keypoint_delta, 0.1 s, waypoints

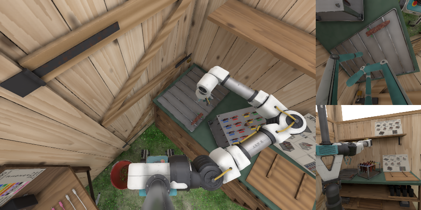R 293 848 424, 18 97 18, -96 13 26, 52, tips 0 -27 199, -38 -22 122, -23 14 200. Base. Camera 1034, 0 91 41, 100 0 0

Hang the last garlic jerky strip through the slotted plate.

R500518505494501498504499499t500500500i500500500m500500500 B500499501
